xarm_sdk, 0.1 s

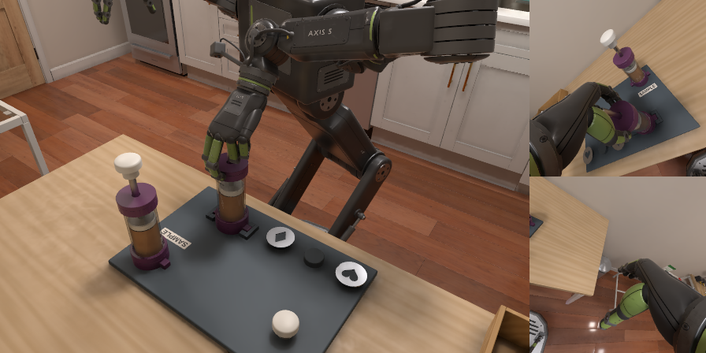R 356 -208 323, -1 0 -100, 100 0 -1, 96, tips 15 -12 123, 21 106 124, 4 106 125, -13 107 122, -28 104 102. L 384 249 166, -1 0 -100, -95 -30 1, 58, tips 15 -8 124, 24 -81 125, 6 -81 125, -10 -40 60, -21 -40 55. Base. Camera 711 787 615, -48 -63 -61, -80 60 0
right.set_servo_cartesian([355.8, -207.9, 322.7, -179.5, 0.0, 90.0])
right.set_gripper_position(850)
right.move_thumb(15.0, -12.0, 123.1)
right.move_index(21.1, 105.6, 124.2)
right.move_middle(4.0, 106.3, 125.3)
right.move_ring(-12.5, 106.7, 121.6)
right.move_little(-28.1, 104.4, 102.2)
left.set_servo_cartesian([384.3, 249.3, 165.6, 179.7, 0.1, -72.3])
left.set_gripper_position(512)
left.move_thumb(15.4, -8.2, 124.4)
left.move_index(24.3, -80.9, 125.0)
left.move_middle(6.1, -81.1, 124.9)
left.move_ring(-9.7, -40.2, 60.4)
left.move_little(-20.7, -40.0, 54.8)
base.move(0.0, 0.0, 0.0)

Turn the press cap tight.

right.set_servo_cartesian([355.8, -207.5, 323.2, -179.6, 0.0, 90.0])
left.set_servo_cartesian([384.0, 249.5, 166.6, 180.0, -0.2, -95.8])
left.set_gripper_position(381)
left.move_thumb(16.0, -41.6, 118.2)
left.move_index(22.5, -63.5, 122.2)
left.move_middle(5.9, -64.3, 121.0)
left.move_ring(-9.7, -41.2, 57.4)
left.move_little(-20.7, -40.0, 52.8)
